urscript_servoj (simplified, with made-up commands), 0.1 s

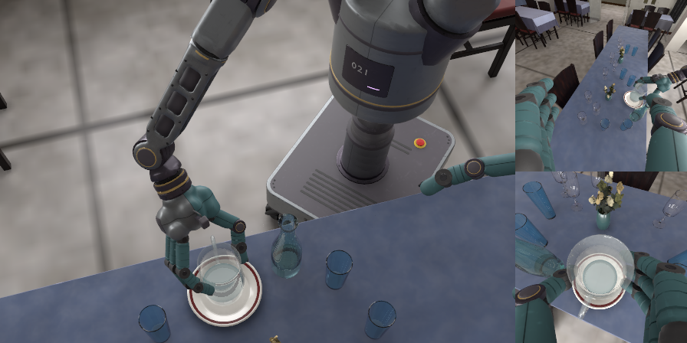R joints -14 73 -39 79 86 55 -47, 851 -24 153, 24 63 -74, 94 -33 3, 97, tips 0 -66 231, 37 51 234, 0 60 234, -37 58 234. L joints 22 3 -18 119 70 42 -29, 670 449 599, 79 -35 -51, -37 -93 6, 202, tips 0 120 232, 37 -117 234, 0 -117 234, -37 -117 234. Torso joints 228. Camera 1251 397 1591, -41 -30 -86, -56 83 -2
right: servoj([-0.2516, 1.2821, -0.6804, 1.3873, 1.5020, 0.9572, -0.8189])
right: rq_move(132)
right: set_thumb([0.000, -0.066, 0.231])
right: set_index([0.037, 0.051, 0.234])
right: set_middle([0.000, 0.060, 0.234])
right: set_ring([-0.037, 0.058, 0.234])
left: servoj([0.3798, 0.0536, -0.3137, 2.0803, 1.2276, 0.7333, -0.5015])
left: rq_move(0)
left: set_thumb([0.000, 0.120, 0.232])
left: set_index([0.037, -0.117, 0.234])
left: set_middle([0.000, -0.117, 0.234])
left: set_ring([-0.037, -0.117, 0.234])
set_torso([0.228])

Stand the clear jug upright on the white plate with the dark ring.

right: servoj([-0.2523, 1.2801, -0.6814, 1.3889, 1.5015, 0.9586, -0.8186])
right: rq_move(150)
right: set_thumb([0.000, -0.040, 0.227])
right: set_index([0.037, 0.037, 0.231])
right: set_middle([0.000, 0.048, 0.233])
right: set_ring([-0.037, 0.046, 0.233])
